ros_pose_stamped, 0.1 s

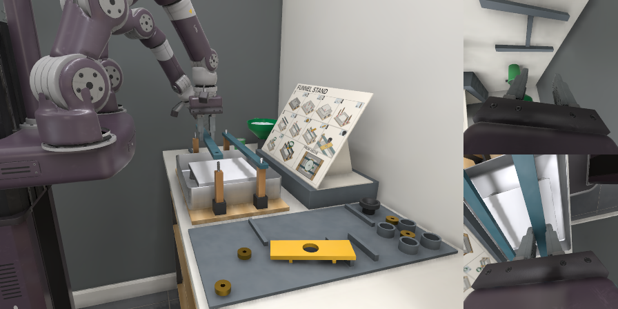R 359 82 189, 0 3 -100, -100 5 0, 23. L 425 491 146, 45 36 -82, -16 93 33, 50. Base. Camera 192 -804 406, 26 92 -30, 96 -27 -1
right_pose: {position: {x: 0.3592, y: 0.0820, z: 0.1888}, orientation: {x: -0.688, y: 0.726, z: 0.010, w: 0.012}}
right_gripper: {position: 0.0232}
left_pose: {position: {x: 0.4249, y: 0.4905, z: 0.1458}, orientation: {x: -0.035, y: 0.952, z: 0.182, w: 0.244}}
left_gripper: {position: 0.0501}
base: {forward: 0.0000, left: 0.0000, turn_left: 0.000}

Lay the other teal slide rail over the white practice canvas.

right_pose: {position: {x: 0.3552, y: 0.0951, z: 0.1818}, orientation: {x: -0.707, y: 0.707, z: 0.014, w: 0.013}}
right_gripper: {position: 0.0000}
left_pose: {position: {x: 0.4250, y: 0.4903, z: 0.1457}, orientation: {x: -0.035, y: 0.952, z: 0.182, w: 0.244}}
base: {forward: 0.0000, left: -0.0001, turn_left: 0.000}
